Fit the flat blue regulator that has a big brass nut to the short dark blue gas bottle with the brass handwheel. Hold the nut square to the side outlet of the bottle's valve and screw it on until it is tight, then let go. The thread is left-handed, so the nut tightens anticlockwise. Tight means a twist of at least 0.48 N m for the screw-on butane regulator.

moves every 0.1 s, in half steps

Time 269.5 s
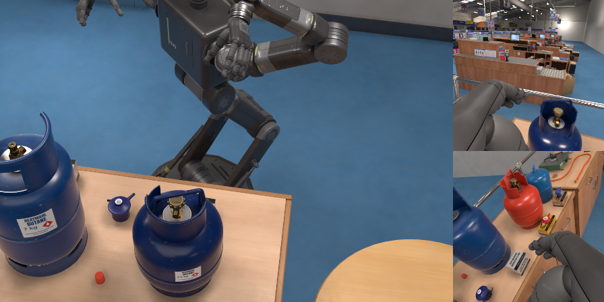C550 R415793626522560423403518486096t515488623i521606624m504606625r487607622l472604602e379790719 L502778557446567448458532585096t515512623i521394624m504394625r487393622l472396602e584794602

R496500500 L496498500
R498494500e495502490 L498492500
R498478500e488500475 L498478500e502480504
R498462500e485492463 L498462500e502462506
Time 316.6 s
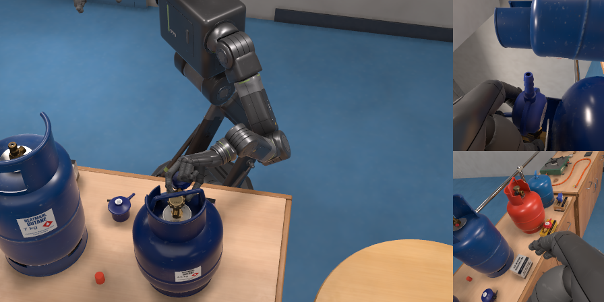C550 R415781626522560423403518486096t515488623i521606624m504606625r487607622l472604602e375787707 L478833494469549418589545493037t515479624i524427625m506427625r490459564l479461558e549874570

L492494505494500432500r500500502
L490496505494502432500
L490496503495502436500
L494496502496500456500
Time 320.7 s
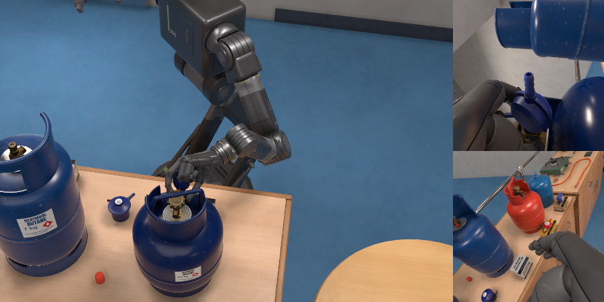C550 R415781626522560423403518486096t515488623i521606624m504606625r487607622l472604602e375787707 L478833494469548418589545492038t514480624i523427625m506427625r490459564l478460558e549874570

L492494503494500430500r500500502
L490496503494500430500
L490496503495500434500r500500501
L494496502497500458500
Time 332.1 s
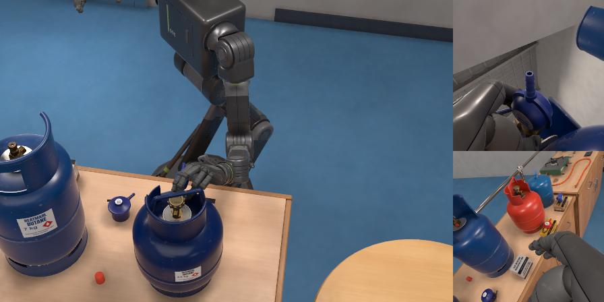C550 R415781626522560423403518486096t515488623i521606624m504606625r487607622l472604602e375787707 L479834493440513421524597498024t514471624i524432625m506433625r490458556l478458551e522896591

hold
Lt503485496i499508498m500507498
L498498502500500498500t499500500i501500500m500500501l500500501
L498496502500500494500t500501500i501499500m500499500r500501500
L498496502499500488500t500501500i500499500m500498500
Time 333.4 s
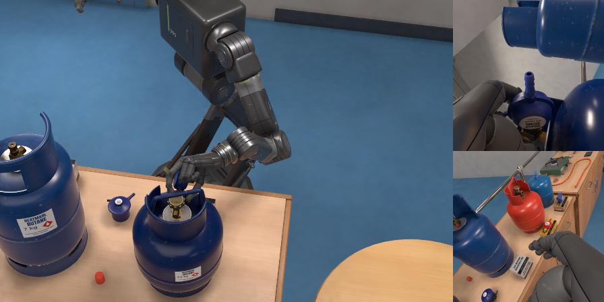C550 R415781626522560423403518486096t515488623i521606624m504606625r487607622l472604602e375787707 L478833493465547419586551493038t515480624i524427625m507427625r490460562l478460557e548877573

L490494503494500430500r500500502l500500502
L492494503494500430500r500500502
L492496505494500432500r500500502
L490496505495500436500r500500502
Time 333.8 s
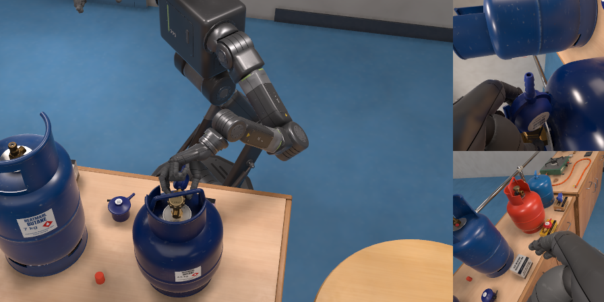C550 R415781626522560423403518486096t515488623i521606624m504606625r487607622l472604602e375787707 L478833494491554417600504492037t515479624i524428625m507427625r490460565l478461559e557856561

L494498502497500458500
Lr500500501
hold
hold
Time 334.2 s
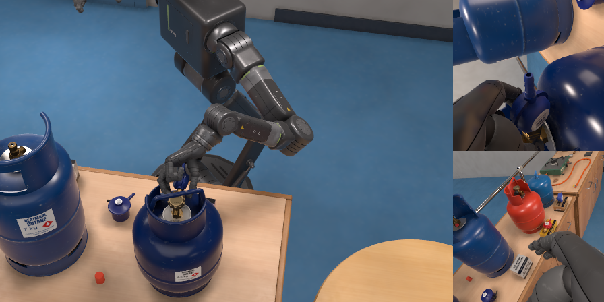C550 R415781626522560423403518486096t515488623i521606624m504606625r487607622l472604602e375787707 L478833494498554416599491492036t515479624i524428625m507428625r490460566l478461559e559846558

L498498502500500500500m499498501
Lt500495500i500505500m500504501
L496496502500500502500t500490500i500511500m500510500
L498496502500500504500t500489500i500511500m500511500
L498498502501500508500t500497499i500500499m500501499
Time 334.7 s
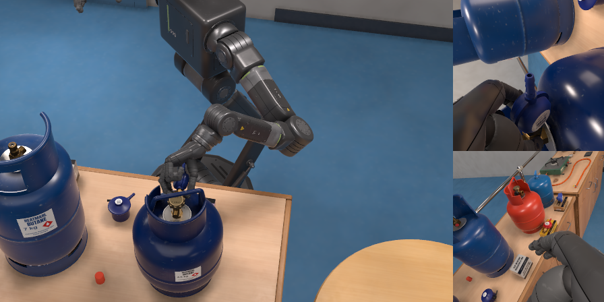C550 R415781626522560423403518486096t515488623i521606624m504606625r487607622l472604602e375787707 L478833494497554416599493491027t515475625i524434626m507433626r490460566l478461559e559847558

L502498502501500516500t502485496i499504498m499505497r500500498l501500498
L504498500502500530500t503472490i498510496m499511494r500500497
L504498502504500546500t504468488i498513496m499514494l501500497
L504496502505500560500t504469488i498515495m499518493r500500497
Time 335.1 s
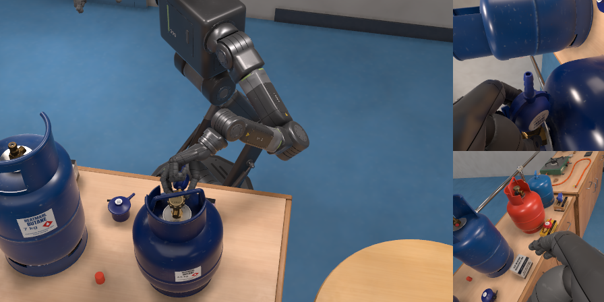C550 R415781625522560424403518486096t515488623i521606624m504606625r487607622l472604602e375787707 L478833493486554417599512491024t515472624i524434625m506432625r490460563l479461557e556858562

L504498502505500566500i498515495r500500497l500500498
L504498502504498570500l500500498
L506500502504498570500t504472490i498513496m500516494r500500497l500500498
L506500502506498570500t504469488i498514496m500517493l500499498
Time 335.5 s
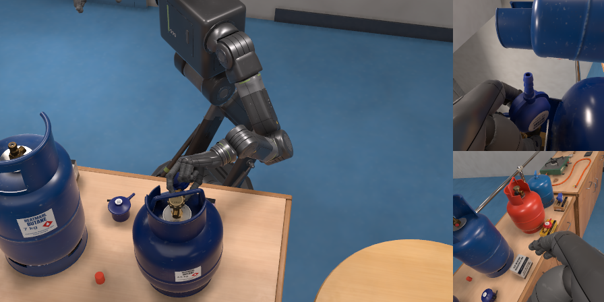C550 R415781626522560423403518486096t515488623i521606624m504606625r487607622l472604602e375787707 L478833493462545419582556493023t515472624i524435625m506433625r490460560l479460555e547878573

L506502502506500568500r500499497l500499498
L504504502506500568500l500499498
L504504502506498568500t504472489i498513496m498516493l500499498e414560557
L504504502506498568500t504475491i498511496m498514494r499499498
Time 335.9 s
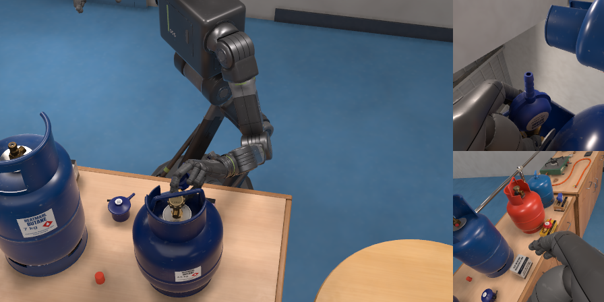C550 R415781626522560423403518486096t515488623i521606624m504606625r487607622l472604602e375787707 L478833493445526421547588496023t514472624i524435625m507433626r490459557l478459552e533891585

L502504502505498556500t504477492l500499499
L502502502502500530500t505474490i497512496m499516493r500499499
Lt505471489i497514496m499517493r500498499
Lt505469488i498515495m499518492
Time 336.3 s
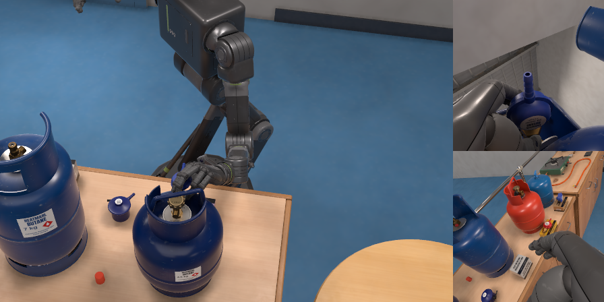C550 R414781626522560423403518486096t515488623i521606624m504606625r487607622l472604602e375787707 L478834493440513421524597497023t515472624i523435625m507433625r490458556l478458551e522896590

hold
Lt504476492i498512497m499514495
Lt501492498i499504499m499505498
L500498502502500496500t500501500i499499500m500499500r500501500
L500498502502500494500t500501500i500499500m500499500
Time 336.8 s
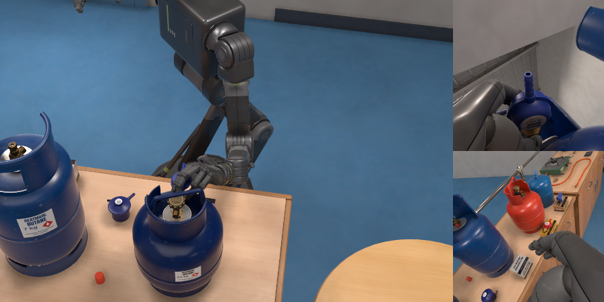C550 R414781626522560423403518486096t515488623i521606624m504606625r487607622l472604602e375787707 L478834493440513421524597498025t515473624i524434625m507431626r490457556l478458551e523896590

L500498502499500488500t500502500i499498500m500498500
L500496502498500476500t500502500i500498500m500498500
L498494502497500460500t499507500i500495500m500495500r500500501l500501501
L498492502496500446500t499508501i500494500m500497500r500500504l500500503
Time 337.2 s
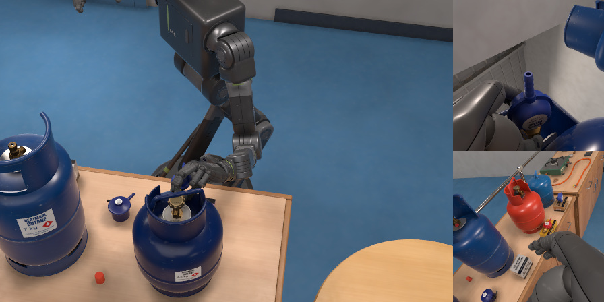C550 R415781626522560423403518486096t515488623i521606624m504606625r487607622l472604602e375787707 L478834493443521421539592496030t516474624i524431625m507428626r490458556l478458551e530893587

L498492502495500436500t498508501i500497500r500501504l500501504
L496492502494500430500r500502507l501503504e574438444
L494492504494500430500t499500500r500501505l501502505
L492492505494500430500t500498500
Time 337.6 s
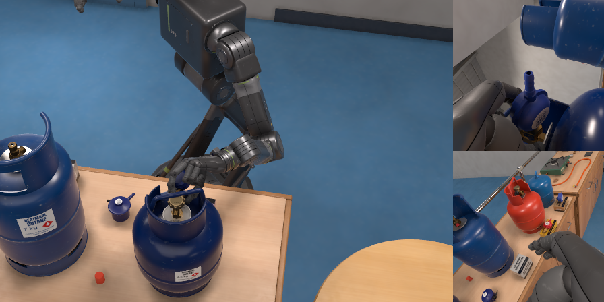C550 R415781626522560423403518486096t515488623i521606624m504606625r487607622l472604602e375787707 L479833493457541419575565493040t515481625i524427625m507427626r490460563l478461556e545881576

L490492505494500430500r500500502
L490494503494500430500r500500502l500500502
L492494503494500432500
L492496503494500432500
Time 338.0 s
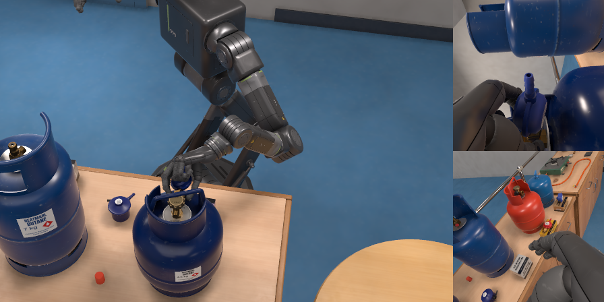C550 R415781626522560423403518486096t515488623i521606624m504606625r487607622l472604602e375787707 L478833493481553417597522491038t515479625i524427625m507427626r490460565l478461559e555862564

L492496503495500436500
L494498502497500458500
L496498502499500482500
Lm499499500
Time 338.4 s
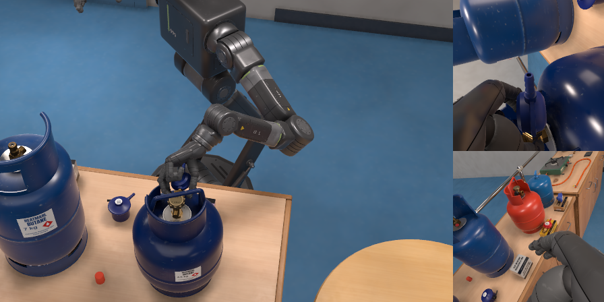C550 R415781626522560423403518486096t515488623i521606624m504606625r487607622l472604602e375787707 L478833494498554416599491492037t515479625i524427625m507428626r490459566l478461560e559846558

hold
hold
Lt500493500i500506500m500506500
L498496502500500502500t500488500i500511500m500511500
L498496502500500506500t501495499i500502500m500503499
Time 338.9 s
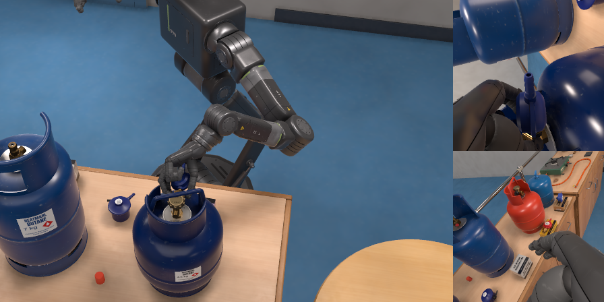C550 R415781626522560423403518486096t515488623i521606624m504606625r487607622l472604602e375787707 L478833494497554416599492491027t515474625i524432626m506433626r490459566l478461560e559846558

L500498502501500512500t502485496i499506498m500506497r500500498l501500498
L502498502502500524500t503473490i498512496m499511495r500500497
L502498502503500538500t504467487i498516495m499514494l501500497
L502498502504500552500t504472490i498514496m499513495r500500497l501500497
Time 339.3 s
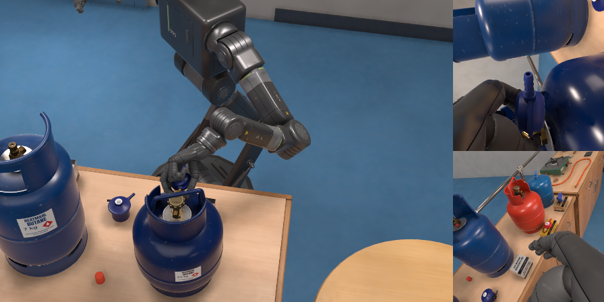C550 R415781625522560424403518486096t515488623i521606624m504606625r487607622l472604602e375787707 L478833493489554417599507491023t514472624i524433625m506434625r490460563l479461558e557855561

L504498502505500564500t505470488i498515495m500514494r500500497
L504498502506498568500l500500498
L504500502506498570500r500500497l500500498
L504500502506500570500t506470488l500500498
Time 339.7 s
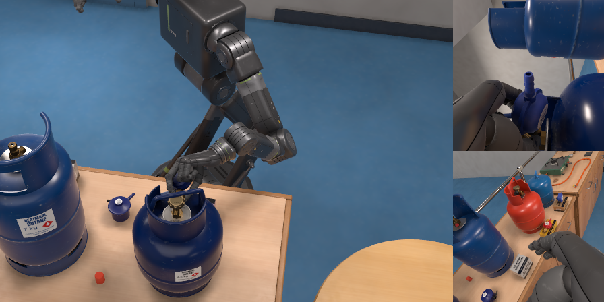C550 R415781626522560424403518486096t515488623i521606624m504606625r487607622l472604602e375787707 L478833493465547419586551493023t513471624i524434625m506434625r490460560l479461555e549875572

L504502502506500570500
L504502502506498570500r500499498l500499498
L504504502506498568500
L502504502506500568500e410556556
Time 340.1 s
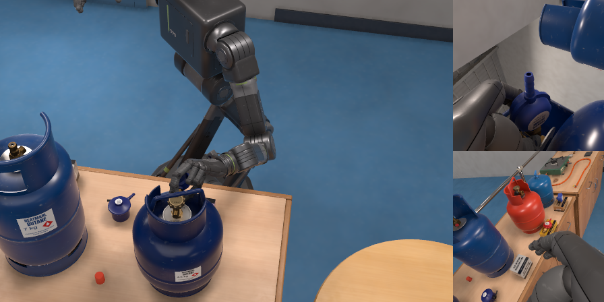C550 R415781626522560423403518486096t515488623i521606624m504606625r487607622l472604602e375787707 L478833493447529420552585496023t514471624i524433625m506434625r491459558l479460552e536890584

L502504502505500564500r499499499l500499499
L502502502503500542500
L500500502501500518500
Lt507470488r500499499l500499499
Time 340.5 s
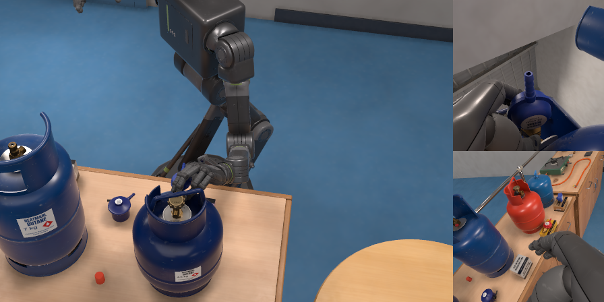C550 R414781626522560423403518486096t515488623i521606624m504606625r487607622l472604602e375787707 L478834493440513421524597498023t513471624i524433625m506434625r490458557l478459551e523896590

hold
hold
hold
L500498504t503484496i498508498m500507498
L500498504500500498500t499500500i500501500m500501500
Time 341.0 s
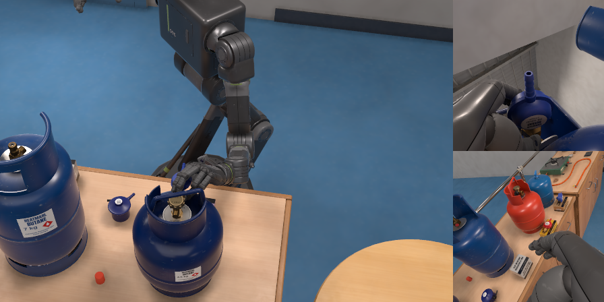C550 R415781626522560423403518486096t515488623i521606624m504606625r487607622l472604602e375787707 L479834493440513421524597498023t514471624i524433625m506434625r490458556l478458551e523896590

L500498504500500494500t500501500i500499500m500499500
L500498502499500488500t500501500i500499500m500498500
L498496502498500476500t500502500i500498500m500498500
L498494502497500462500t500503500i500498500m500498500
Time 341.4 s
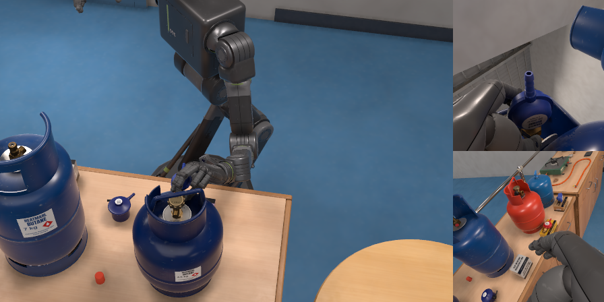C550 R415781626522560423403518486096t515488623i521606624m504606625r487607622l472604602e375787707 L479834493441517421532595497027t514472624i524431625m507431625r490458556l478458551e527894589

L498492502496500448500t500508500i500495500m500495500r500501504l500501503
L498490502495498438500t500509500i500497500m500497500
L496490502494498432500i499499500r500503504l501502506
L492492503494500430500t500502500r500501505l500501503
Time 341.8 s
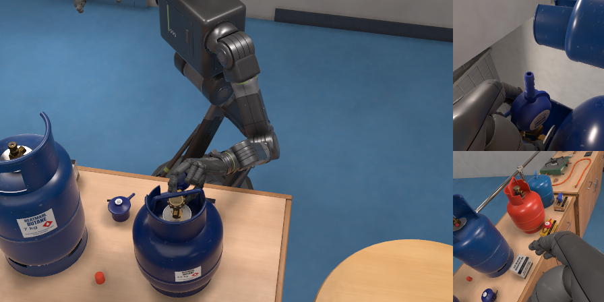C550 R415781626522560423403518486096t515488623i521606624m504606625r487607622l472604602e375787707 L479833493453536420567574494039t515481624i524427625m507427625r490459560l478460554e543885579

L492492503494500430500t500499500l500500503
L490492505494500430500r500499503l500500502
L490494505494500430500r500500502
L492496503494500430500t500499500r500500502
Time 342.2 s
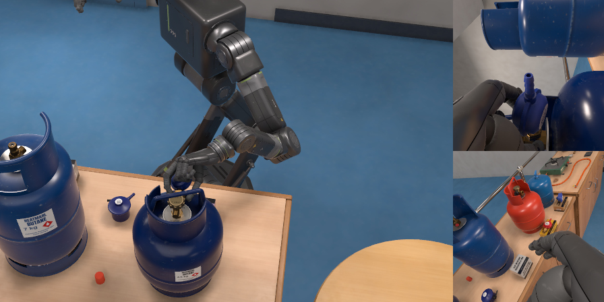C550 R415781626522560423403518486096t515488623i521606624m504606625r487607622l472604602e375787707 L478833493475551418594534492038t515480624i523428625m507428625r490459564l478460558e554867567

L492496503494500432500l501500501
L492496503497500434500
L494496502499500458500r500500501
L496496502499500482500m500499500l500501501
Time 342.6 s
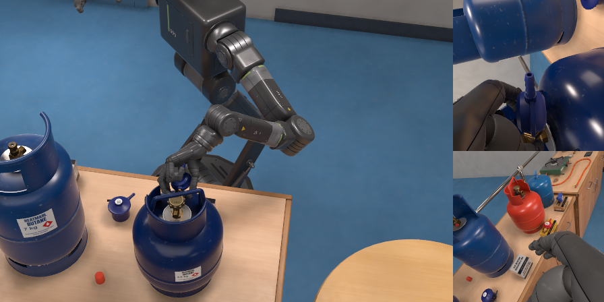C550 R415781626522560423403518486096t515488623i521606624m504606625r487607622l472604602e375787707 L478833493498554416599492492037t515479624i523428625m507429625r490460566l479460559e560845558

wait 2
Lm500498501
Lm500497501
Lt500495500i500506500m500504500
L496498502500500502500t500490500i500511500m500511500
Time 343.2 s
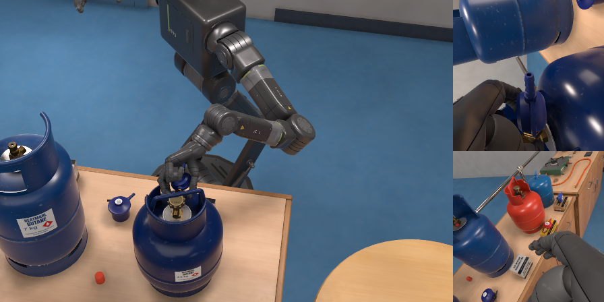C550 R415781626522560423403518486096t515488623i521606624m504606625r487607622l472604602e375787707 L478833493498554416599491492035t515479624i523429626m507428625r490460566l478461559e560845558

L498498502500500504500t500489500i500511500
L500498502501500508500t500502500i500503500m500505500
L502498500501500516500t501493498i499504498m499502498
L502498500502500530500t502479494i498510496m499508495r500500497l501499498
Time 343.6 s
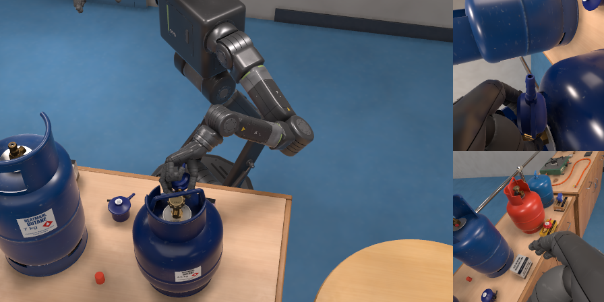C550 R415781626522560423403518486096t515488623i521606624m504606625r487607622l472604602e375787707 L478833494494555416600497492027t515477624i524435626m507435626r490460566l478461559e559848559

L504498500504500544500t504467488i498515494m499514493
L506498501505500556500t503470489r500500497l501500497
L506498502503500564500t503477492i498512496m500511495r500500497l500500498
L506498502503500566500t505475491i498513495m499514494r500500497l500500498
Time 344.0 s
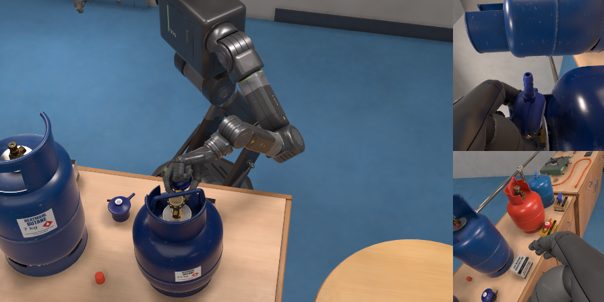C550 R415781625522560424403518486096t515488623i521606624m504606625r487607622l472604602e375787707 L478833493475552418594532492022t513472623i524436625m506434625r490460563l479461556e554866567

L506498502505500566500t506472490i497515495m499516493r500500497l500500498
L506500502505500566500t506471489i497516495m499517493r500500497l501499498
L504500502504498552500l501499498
L502498502502498528500i497516494r500499497l500499498
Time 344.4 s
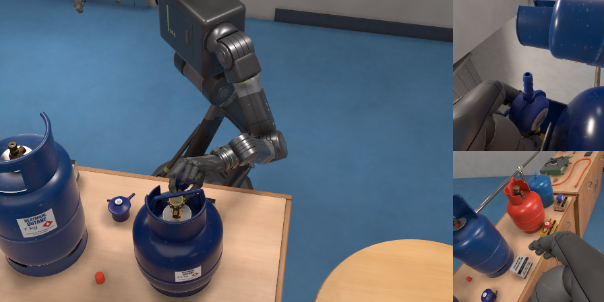C550 R414781626522560423403518486096t515488623i521606624m504606625r487607622l472604602e375787707 L478834493455540420572569494022t513472623i524436625m506434625r490460559l479460554e545882578

Lt507471489l500500498
hold
Lr499499499l500499499
hold
Lt505477493i498512496m499513495r500499499
